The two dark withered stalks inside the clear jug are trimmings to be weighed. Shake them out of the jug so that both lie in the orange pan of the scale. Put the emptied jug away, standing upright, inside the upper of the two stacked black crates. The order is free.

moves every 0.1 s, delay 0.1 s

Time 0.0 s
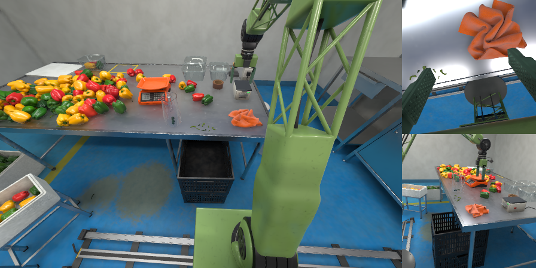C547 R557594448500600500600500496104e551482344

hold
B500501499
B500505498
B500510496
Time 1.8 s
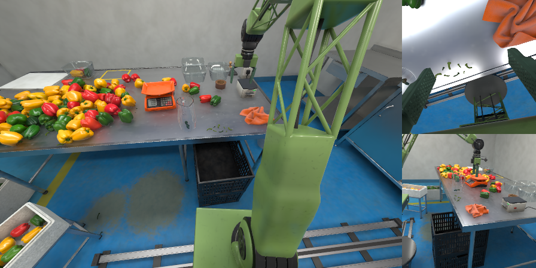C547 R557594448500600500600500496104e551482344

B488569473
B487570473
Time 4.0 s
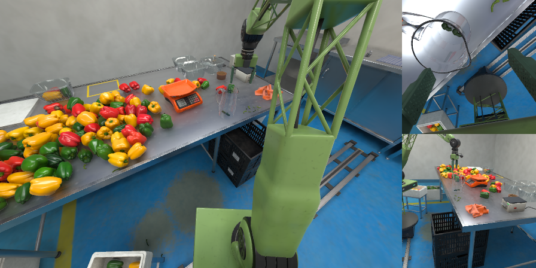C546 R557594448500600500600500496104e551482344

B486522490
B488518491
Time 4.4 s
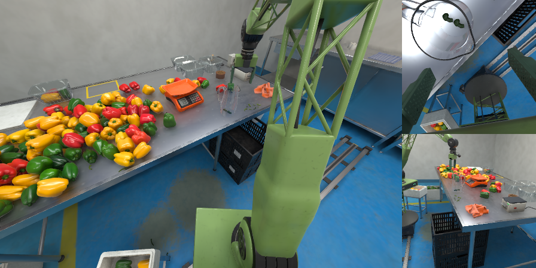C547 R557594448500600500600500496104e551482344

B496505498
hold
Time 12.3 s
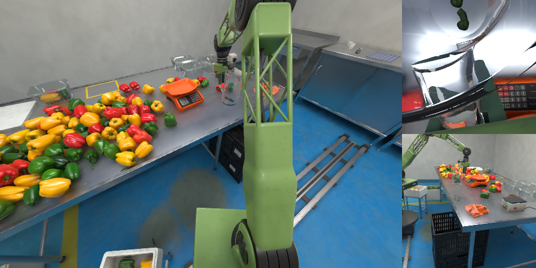C547 R533613475508599493433500425020e537503374

R501498500498500498500
R501497499498500497500
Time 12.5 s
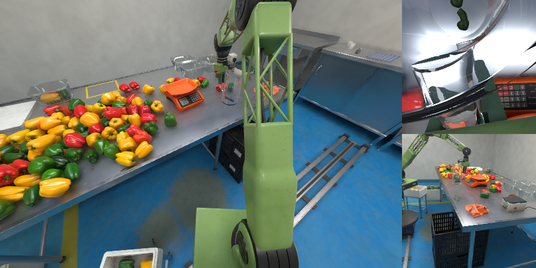C547 R533613475508599493433500425020e537503374

R500498499498500497500
R500497499
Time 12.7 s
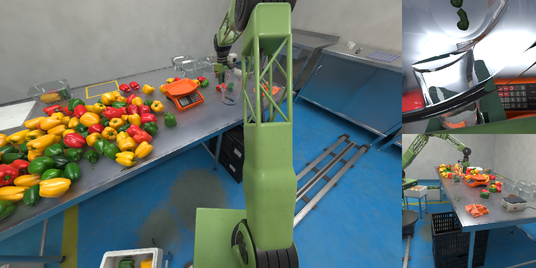C547 R533613475509599493433500425020e537504374

hold
hold
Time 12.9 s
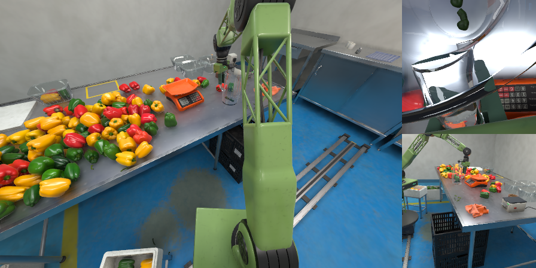C547 R533613475509599492433500425020e536504374

R500498499498500498500
R500494497498500499500
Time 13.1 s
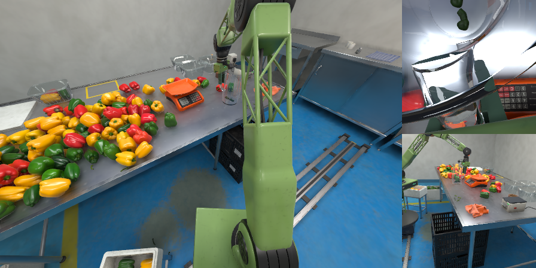C547 R533613475509599492433500425020e537504374

R498488493498499502500
R497479487499497505500
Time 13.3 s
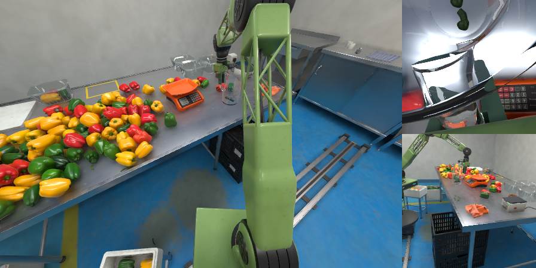C547 R533613475509599492433500425020e537504374

R494472482499496508500
R490469480500495511500
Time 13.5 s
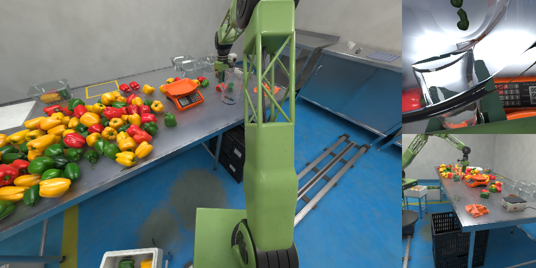C547 R532609473504600492435497424020e538501371

R487470481501494513500
R485474485501493514500
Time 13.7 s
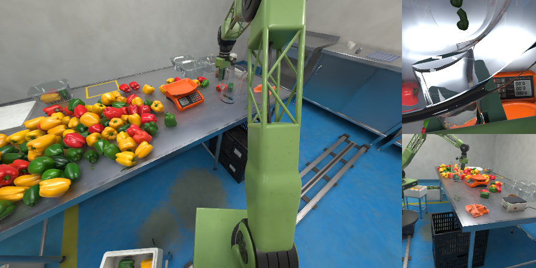C547 R529603468495600493438491422020e540496366

R483478489501493515500
R481482494502493515500
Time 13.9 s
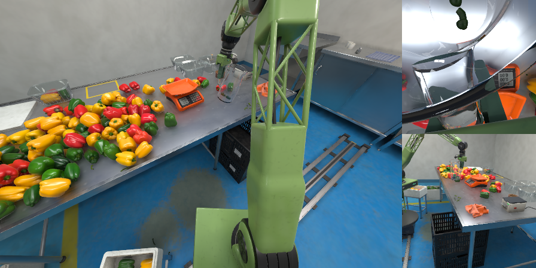C547 R526598465483598495443486419020e542493361

R480485497503493515500
R478486500503493515500
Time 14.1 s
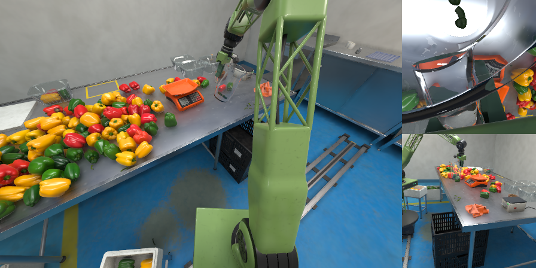C547 R522594464471596496449481416020e543491359

R475487502504494514500
R473488505504494514500
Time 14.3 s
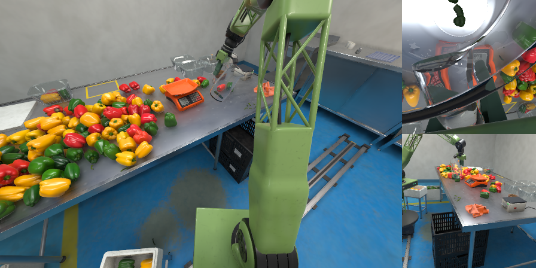C547 R517591464459591498456478413020e545491358

R471489507504494515500
R470490510504494515500
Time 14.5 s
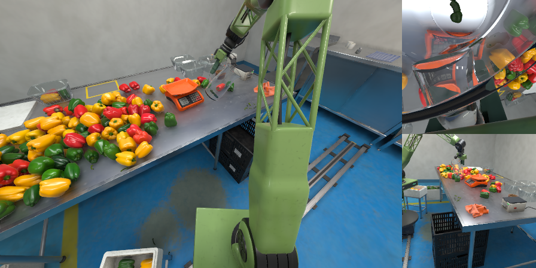C547 R511589465449586500463477410020e545491358

R468491510504494515500
R466492511504493515500
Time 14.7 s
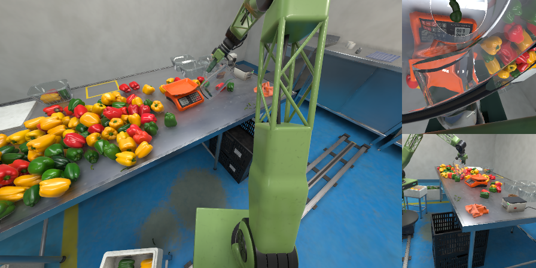C547 R504587467439579500469477408020e545492360

R464494513504493515500
R461494513504494515500
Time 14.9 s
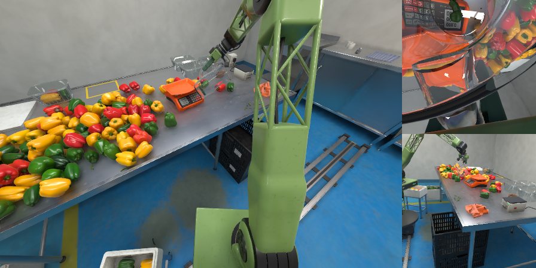C547 R497586469430571500477477406020e544494363

R459494514504495516500
R457495516503494516500
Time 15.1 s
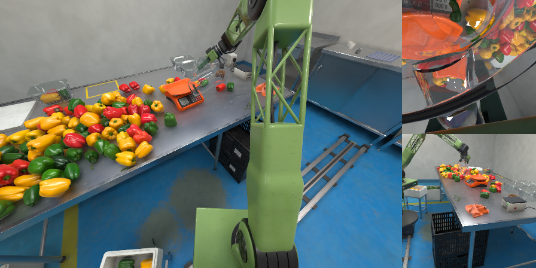C547 R488585472422562499484478404020e542498367

R456496518503494516500
R454495521503494516500
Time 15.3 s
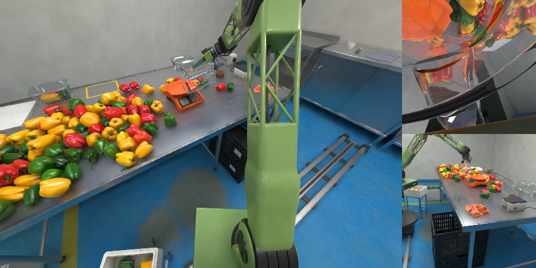C547 R479584475415552497491479403020e540502373

R453494522504494516500
R452495523504494516500
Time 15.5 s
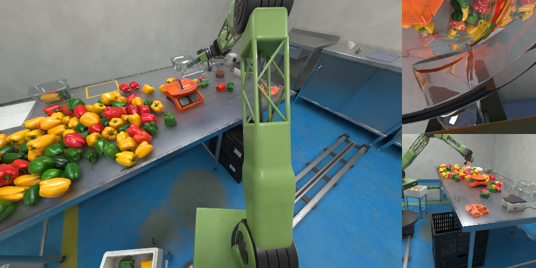C547 R469583480409541495497481402020e536508379

R453494524503494516500
R454494525503494515500
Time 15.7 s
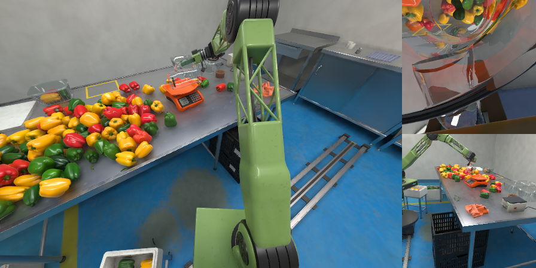C547 R459582485405531492504485401020e532515385

R454495525503494515500
R454494524503494515500
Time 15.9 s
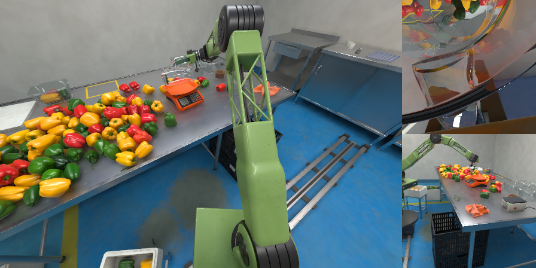C547 R449581490403520488510488401020e527523392

R456495525503495515500
R463496522502496515500
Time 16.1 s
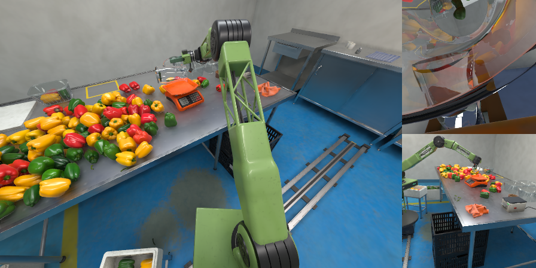C547 R439580495402511483516492402020e521533399

R475497518500496515500
R491498514499497516500
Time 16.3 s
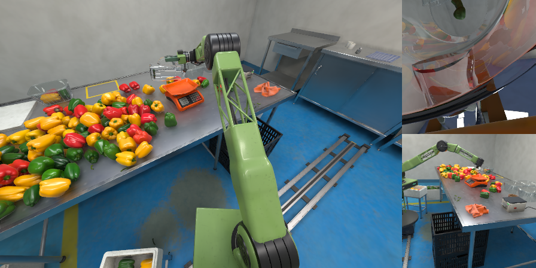C547 R431579500402501480520496402020e516543405

R507500511498499516500
R517500507497500516500
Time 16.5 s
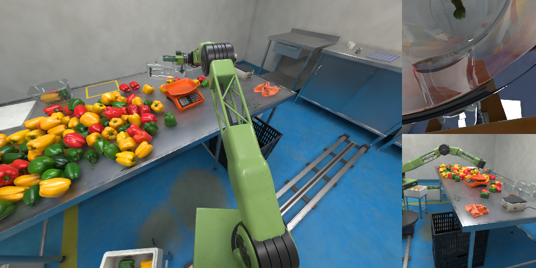C547 R428579503403490478523497403020e514552409

R521500505497500515500
R520500505497500514500
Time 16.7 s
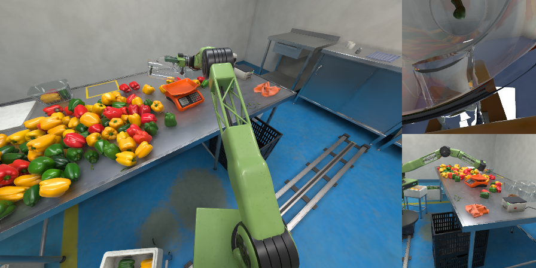C547 R431579505405478478523498403020e515556412

R519498504498500512500
R515498503498500510500
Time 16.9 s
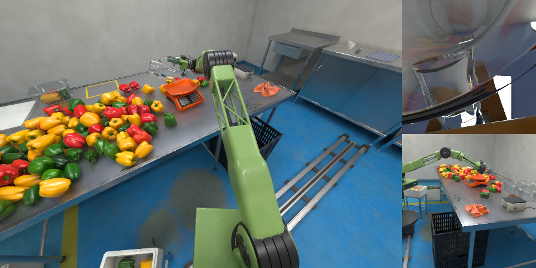C547 R436579506407469479523498403020e516559413

R511497502498500508500
R505494501498500507500
